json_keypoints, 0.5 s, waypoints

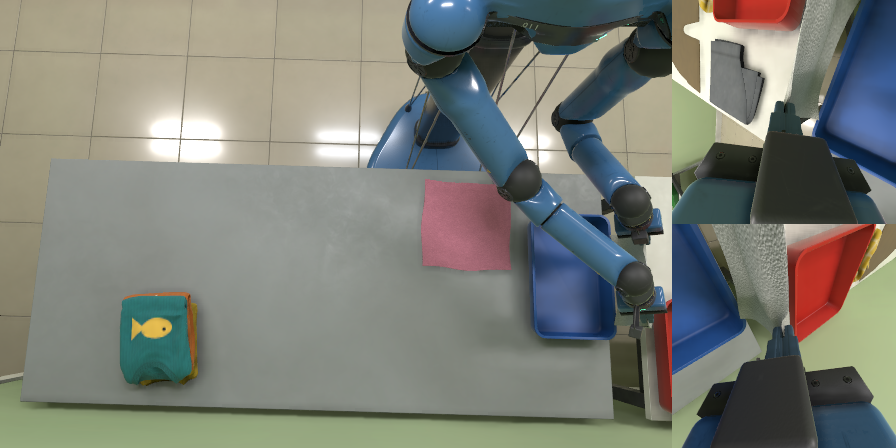R 592 356 171, 36 55 -75, -6 82 57, 4. L 401 367 174, 26 57 -78, 3 -81 -58, 3. Base. Camera 580 -413 1452, -17 1 -99, 1 100 1
{"right": {"points": [549.1, 289.9, 261.7, 593.2, 346.0, 164.5, 591.7, 365.6, 178.2]}, "left": {"points": [369.9, 298.7, 268.2, 400.9, 357.6, 167.7, 400.2, 376.4, 181.3]}, "base": [0.0, 0.0, 0.000]}

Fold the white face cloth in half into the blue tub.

{"right": {"points": [548.3, 292.0, 257.9, 593.2, 349.1, 161.7, 591.7, 366.7, 173.9]}, "left": {"points": [370.8, 300.3, 265.1, 400.2, 360.2, 164.8, 399.6, 378.0, 177.6]}}
